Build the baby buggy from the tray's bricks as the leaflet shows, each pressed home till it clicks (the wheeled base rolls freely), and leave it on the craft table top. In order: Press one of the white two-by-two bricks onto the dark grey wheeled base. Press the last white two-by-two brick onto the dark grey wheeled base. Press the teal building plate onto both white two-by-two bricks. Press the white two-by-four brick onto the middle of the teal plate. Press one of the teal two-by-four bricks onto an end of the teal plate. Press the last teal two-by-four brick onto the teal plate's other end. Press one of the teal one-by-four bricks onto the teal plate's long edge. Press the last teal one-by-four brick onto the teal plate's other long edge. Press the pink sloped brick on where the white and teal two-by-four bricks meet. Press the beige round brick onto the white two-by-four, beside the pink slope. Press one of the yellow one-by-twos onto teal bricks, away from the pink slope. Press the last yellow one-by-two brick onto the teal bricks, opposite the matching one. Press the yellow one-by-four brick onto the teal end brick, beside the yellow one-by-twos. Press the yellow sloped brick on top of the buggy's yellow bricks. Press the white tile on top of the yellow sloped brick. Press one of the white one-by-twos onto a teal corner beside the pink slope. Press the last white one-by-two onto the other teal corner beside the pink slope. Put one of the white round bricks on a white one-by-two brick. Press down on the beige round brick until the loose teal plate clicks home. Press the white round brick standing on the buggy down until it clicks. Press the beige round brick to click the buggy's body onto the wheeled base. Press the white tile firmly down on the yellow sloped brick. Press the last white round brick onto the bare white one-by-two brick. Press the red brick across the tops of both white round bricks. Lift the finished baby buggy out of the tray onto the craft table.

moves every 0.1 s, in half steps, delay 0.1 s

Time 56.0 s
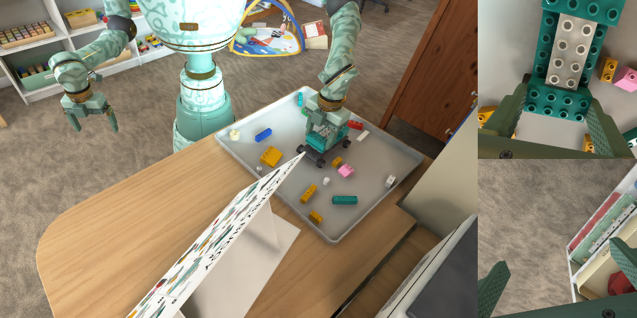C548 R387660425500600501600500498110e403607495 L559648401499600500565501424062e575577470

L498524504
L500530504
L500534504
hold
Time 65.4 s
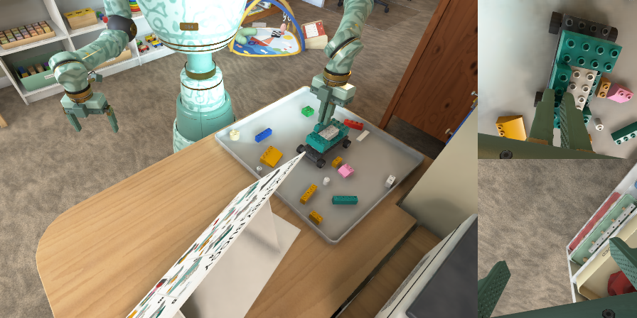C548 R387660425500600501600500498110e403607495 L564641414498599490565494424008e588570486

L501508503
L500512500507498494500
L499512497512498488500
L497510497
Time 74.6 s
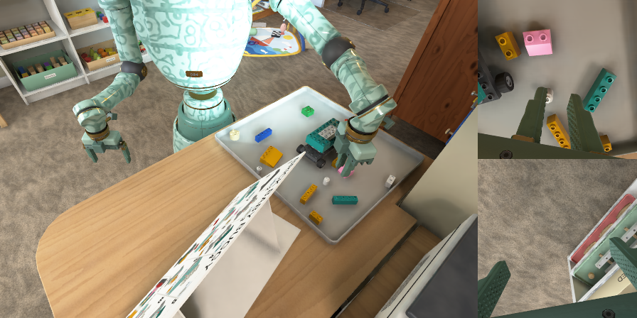C548 R387697425500600501600500498110e403646495 L571651372498600502513502401024e573603445

L509530439497524497500
L509522458496514498500
L507514473
L504508486
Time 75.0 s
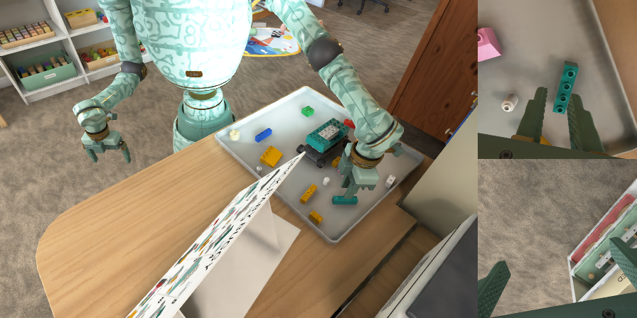C548 R387697425500600501600500498110e403646495 L572657360499600501499501400024e558595430

L502502494
L503500499499500497500
hold
hold
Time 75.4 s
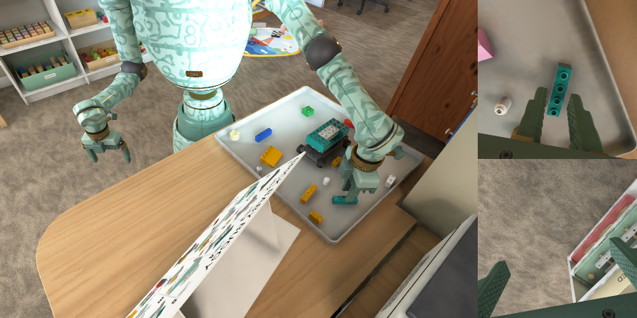C548 R387697425500600501600500498110e403646495 L572658359500600501498501400024e557595429

L500510500
L501520498498500499500
L499516497
L498508499500500500476
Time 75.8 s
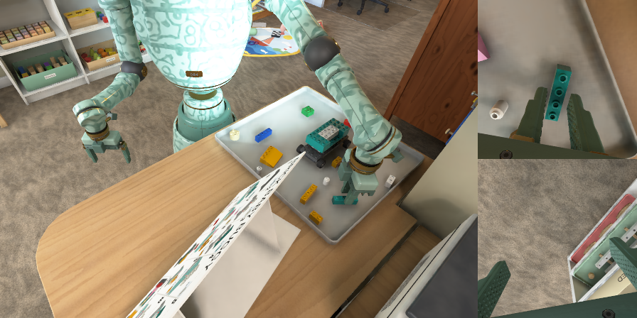C548 R387697425500600501600500498110e403646495 L572660359500600500499500400024e556595429

hold
hold
L500504504500500500500
L501498503
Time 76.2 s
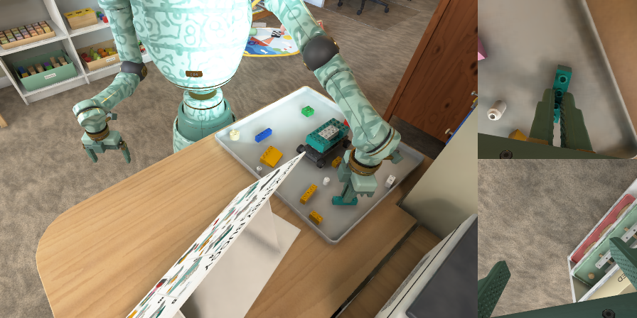C548 R387697425500600501600500498110e403646495 L572660359500600500498500400008e555594428

L501482507
L500462515500498500500
L501448539500486500500
L500444563499472502500
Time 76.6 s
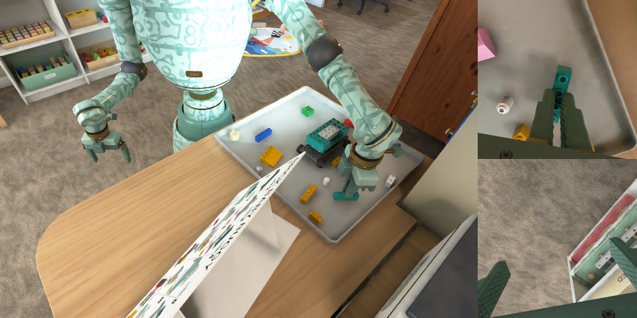C548 R387697424500600501600500498110e403646495 L572655361500600499500499400009e559597431

L502442588501456503500
L501438605501446503500
L499442615504440502500
L499452617503440503500
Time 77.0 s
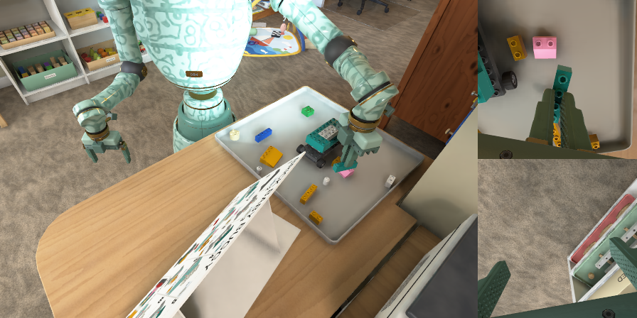C548 R387697425500600501600500498110e403646495 L572643379501600497532497405008e576603449

L498468608503448503500
L498486592503460503500
L498500571503472503500
L499508548
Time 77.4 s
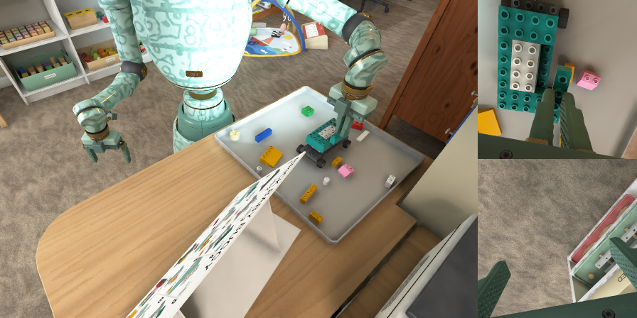C548 R387697425500600501600500498110e403646495 L572638400501600498562498422008e591595468

L500508526
L501504509502498501500
hold
hold
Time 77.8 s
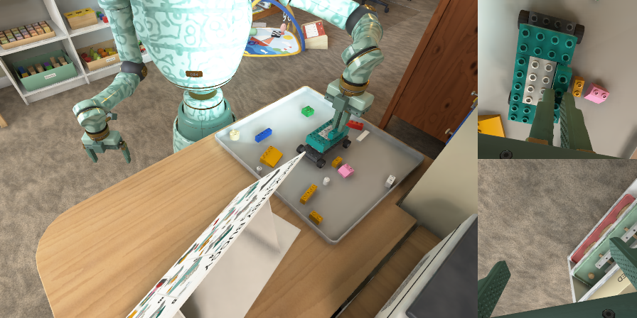C548 R387697425500600501600500498110e403646495 L572639404500600500565500424008e595592473

hold
L500504500496500509500
L503508499495502517500
L504508502495502513500
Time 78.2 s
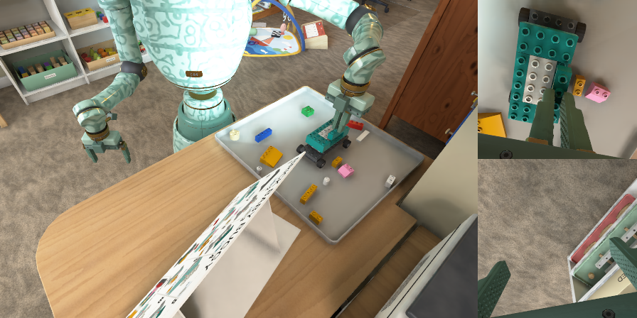C548 R387697425500600501600500498110e403646495 L572640404494600498565502424008e595592475

L502508501498500506500
L501504503
L501502503
L501502503
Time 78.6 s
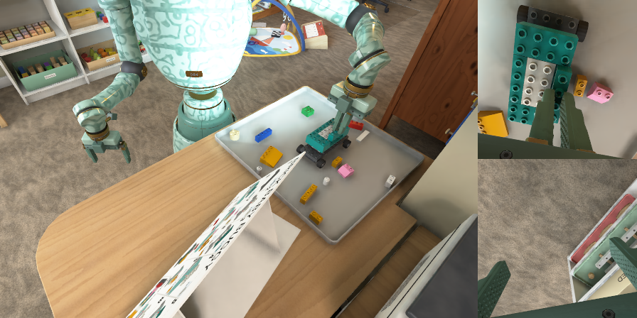C548 R387697425500600501600500498110e403646495 L573641405491600497565503424008e595592476

L502506501501500498500
L500510500505500493500
L496512498509500489500
L496510498508500491500
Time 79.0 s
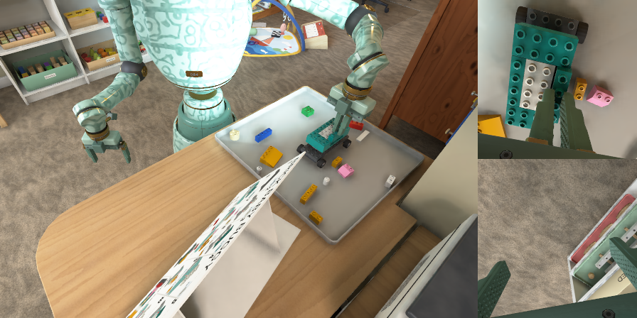C548 R387697425500600501600500498110e403646495 L573643405494600499565503424008e595592476

L500508500
L499506502
L499504502
L499502502
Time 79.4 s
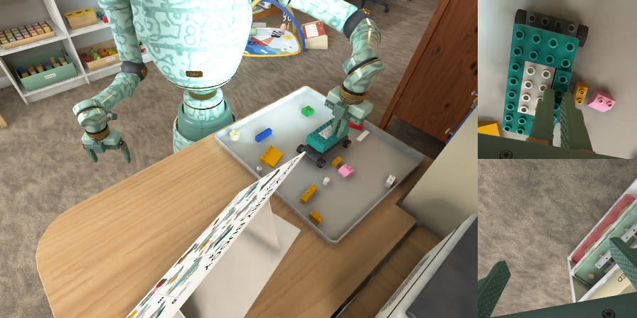C548 R387697425500600501600500498110e403646495 L573645404497600502565503424008e593594473

L499502502
L497502503
L497502503500500500500
hold
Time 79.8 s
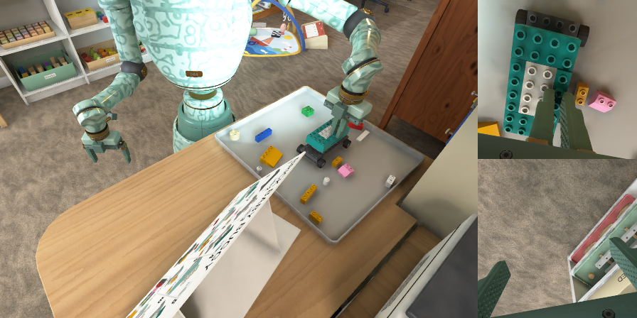C548 R387697425500600501600500498110e403646495 L572645405498600502565503424008e594594473

L500500500500500500510
L500500500500500500505
hold
hold
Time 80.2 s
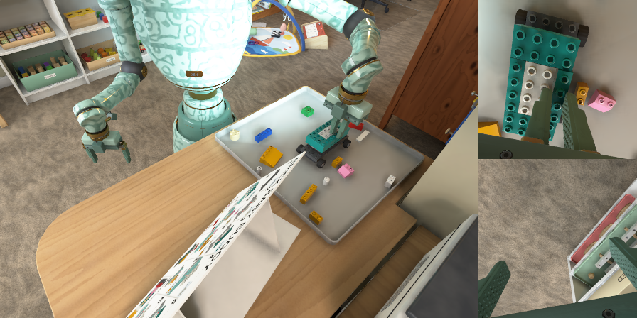C548 R387697425500600501600500498110e403646495 L572645405498600502565503424013e593594473

L500498500
L500494500497500497500
L500488500495500496500
L500490500495500496500
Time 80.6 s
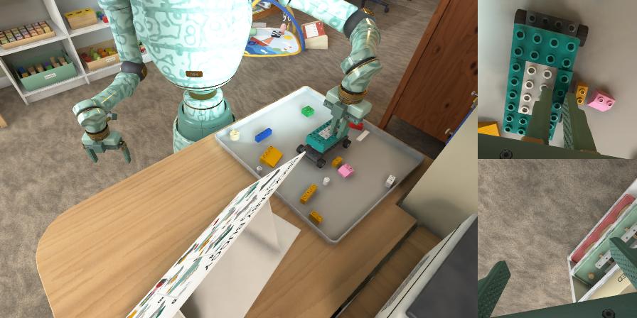C548 R387697425500600501600500498110e403646495 L572644405499600501565501424013e594594473

L500494500
hold
hold
L500500500500500500486
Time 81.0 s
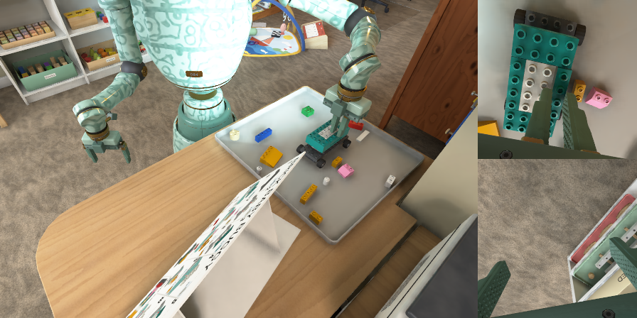C548 R387697425500600501600500498110e403646495 L572643404501600499565499424013e594593474

hold
hold
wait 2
L499502502
L499508502
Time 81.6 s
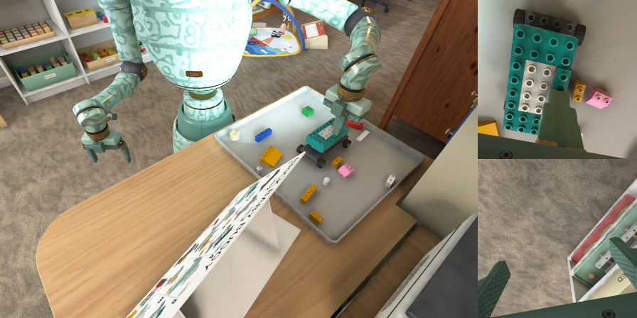C548 R387697425500600501600500498110e403646495 L572644404501600499565499424000e594593474

L499510502
L499510502
L499514502
L501518503
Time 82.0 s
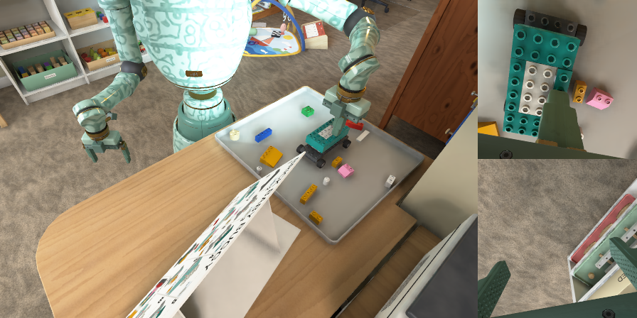C548 R387697425500600501600500498110e403646495 L572644405501600499565499424000e594594474

L502516501
hold
hold
hold
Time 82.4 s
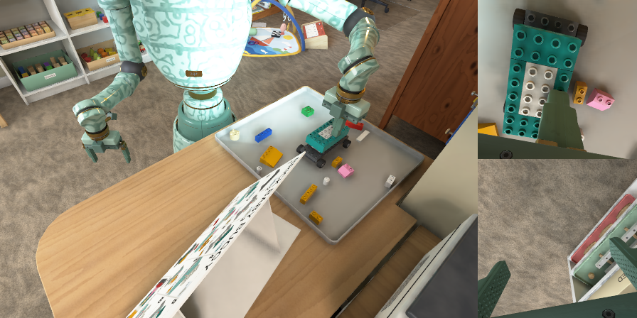C548 R387697425500600501600500498110e403646495 L572645405501600499565499424000e594594474

hold
L502504501
L503496499
L505482493
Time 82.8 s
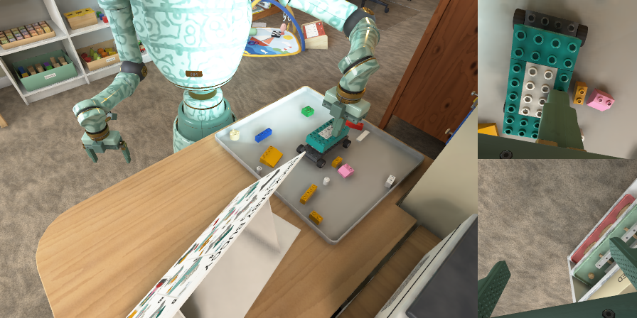C548 R387697425500600501600500498110e403646495 L572645405501600499565499424000e594594474

L509472484500502500500
L518484462500508500500
L528508440500514500500
L529536436500518500500e459550448
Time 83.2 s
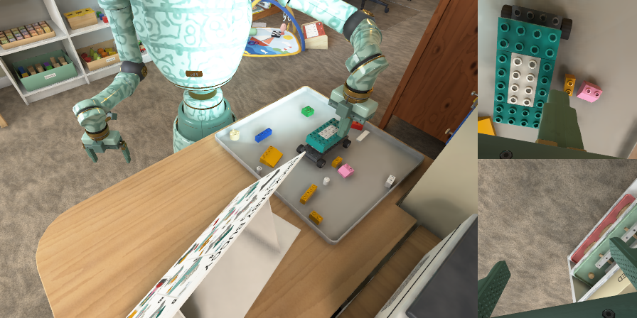C548 R387697425500600501600500498110e403646495 L575642399500600499562499421000e593594470

L526554444500520500539
L521558457500518500500
L516548468498514499500
L511538479498510499500
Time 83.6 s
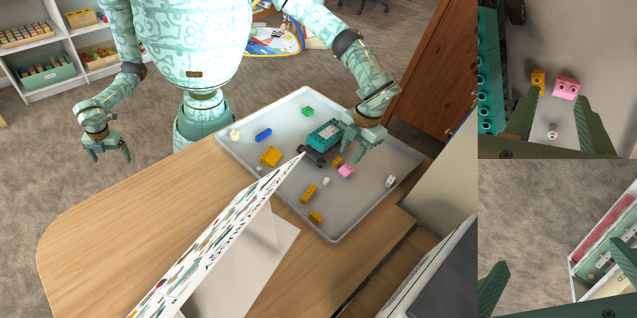C548 R387697425500600501600500498110e403647495 L580654387499600500550501413039e583605459

L507526488
L504514495499502497500
L503504499
hold
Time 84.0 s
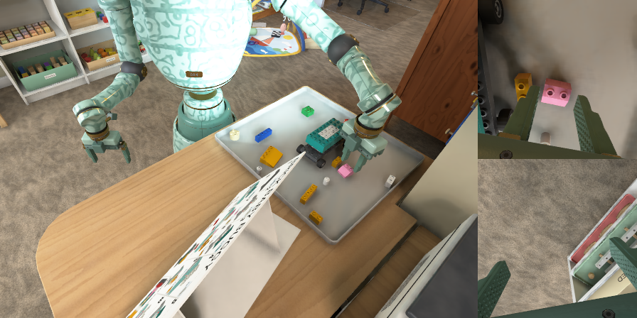C548 R387697425500600501600500498110e403647495 L582657386500600500548500412039e581606458

hold
hold
L500512500
L500526500
L498530499
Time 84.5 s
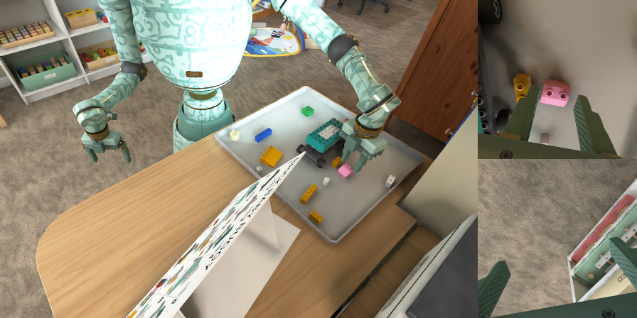C548 R387697425500600501600500498110e403647495 L582658385500600500548500412039e580607458

L500524500
L500514500
L499506502
hold
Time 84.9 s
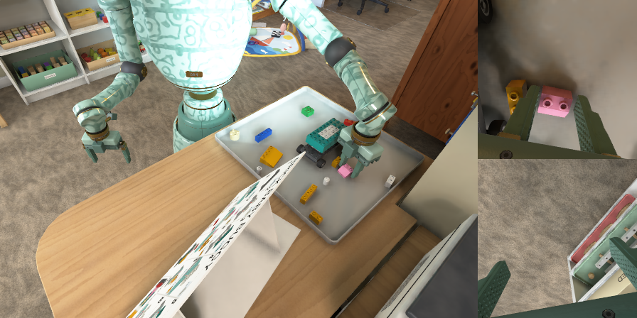C548 R387697425500600501600500498110e403647495 L581663385500600500548500412039e579609458

hold
hold
L500500500500500500480
hold
hold
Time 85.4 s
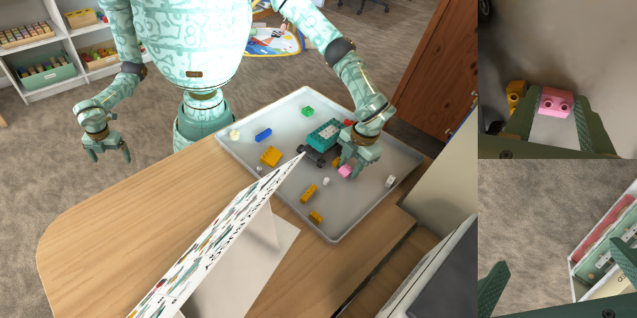C548 R387697425500600501600500498110e403647495 L581664385500600500548500412031e579609458

hold
L499486502
L499466502
L492440509500496500500
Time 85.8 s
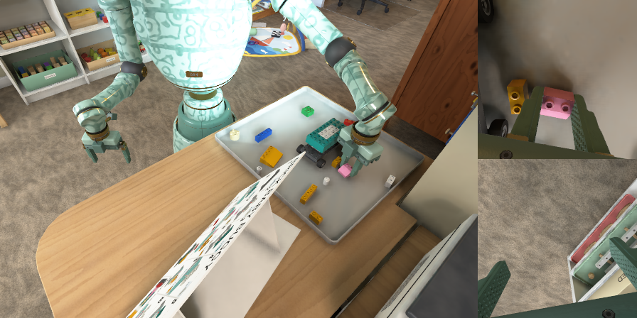C548 R387697425500600501600500498110e403647495 L581662385500600500548500412030e579609458

L479416524500490500500
L463408541499484502500
L450418557499480502500
L442446566501478503500
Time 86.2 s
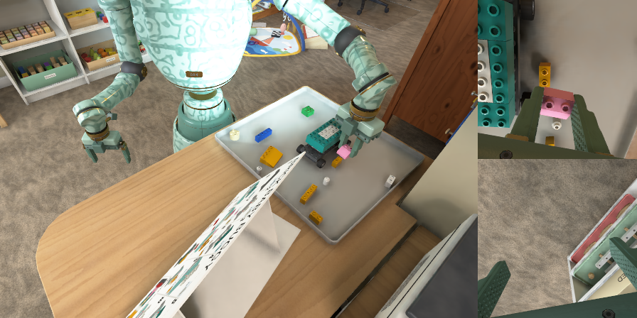C548 R387697425500600501600500498110e403647495 L576645391501600498555498417030e586602462

L442476566503482503500
L452496556503488503500
L466506540502492501500
L480506522502496501500e502502512
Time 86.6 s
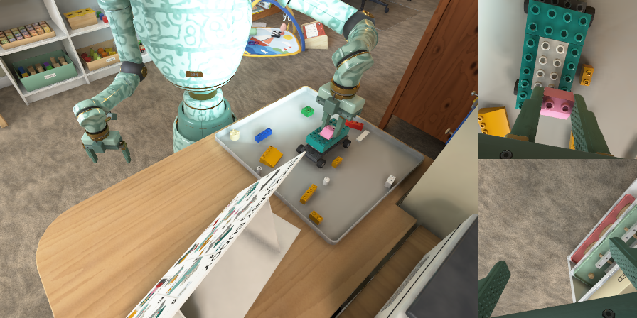C548 R387697425500600501600500498110e403647495 L566640403500600498564499424030e593595470

L492504509
hold
hold
hold
